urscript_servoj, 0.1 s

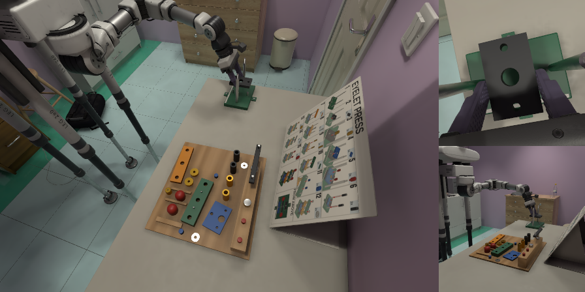R joints -91 95 92 113 96 62 -21, 713 252 94, 43 -3 -90, -6 -100 0, 56. Torso joints 611. Base. Camera 852 -489 639, -19 56 -81, 97 26 -5
servoj([-1.5886, 1.6504, 1.6126, 1.9754, 1.6730, 1.0765, -0.3643])
rq_move(126)
set_torso([0.611])
set_base([0.000, 0.000, 0.0000])

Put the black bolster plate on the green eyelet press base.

servoj([-1.5876, 1.6176, 1.6609, 1.9790, 1.7296, 1.0428, -0.3769])
rq_move(153)
set_base([0.000, 0.000, 0.0001])
